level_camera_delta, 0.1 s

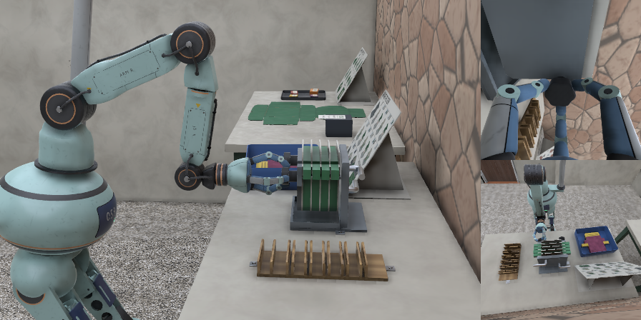R 109 487 1627, 99 0 -11, -6 -87 -48, 38, tips 0 -29 146, 23 14 145, -22 13 145. Base. Camera 1429, 0 26 96, 100 1 0

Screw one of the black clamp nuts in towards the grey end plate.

R499501499556499493485t500521490i476486486m522485487 B500500500
